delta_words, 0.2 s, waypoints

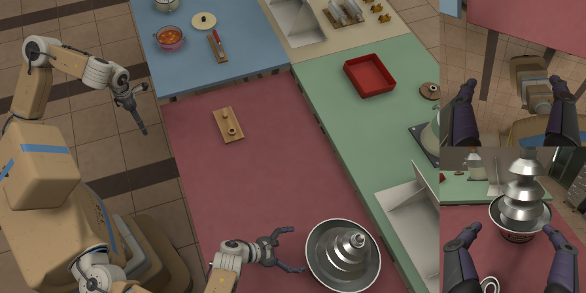R 206 1182 289, 90 41 17, 19 0 -98, 110, tips 0 -64 146, 0 63 147. L -342 1080 737, 2 100 1, 58 0 -82, 126, tips 0 75 146, 0 -74 147. Base. Camera 2153, -3 87 49, 100 3 0

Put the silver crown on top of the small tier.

R left 44 down 35 away 8 cw 1 tipright 1 open 1t500500500i500500500 L right 0 B500500500
